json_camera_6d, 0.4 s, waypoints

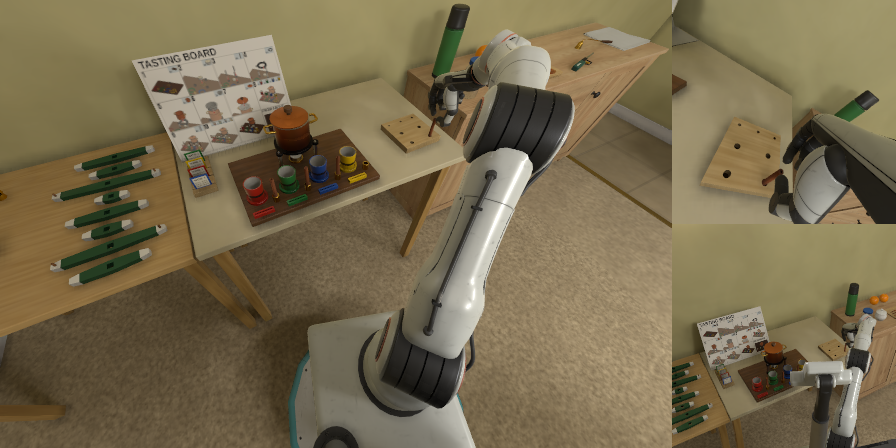R 341 -357 895, -1 54 84, -19 -83 53, 11, tips 24 44 155, 25 89 157, 9 62 105, -14 57 94, -31 55 84. Base. Camera 614, 0 -57 -82
{"arm": {"position": [0.341, -0.357, 0.895], "rotation": [-0.981, 0.157, -0.112, -0.193, -0.825, 0.531], "gripper": 0.011, "thumb": [0.024, 0.044, 0.155], "index": [0.025, 0.089, 0.157], "middle": [0.009, 0.062, 0.105], "ring": [-0.014, 0.057, 0.094], "little": [-0.031, 0.055, 0.084]}, "base": [0.000, 0.000, 0.000]}

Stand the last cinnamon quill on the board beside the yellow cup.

{"arm": {"position": [0.340, -0.336, 0.927], "rotation": [-0.981, 0.157, -0.113, -0.193, -0.825, 0.531], "gripper": 0.011, "thumb": [0.024, 0.044, 0.155], "index": [0.025, 0.089, 0.157], "middle": [0.009, 0.062, 0.105], "ring": [-0.014, 0.057, 0.093], "little": [-0.029, 0.055, 0.084]}, "base": [0.000, 0.000, 0.000]}
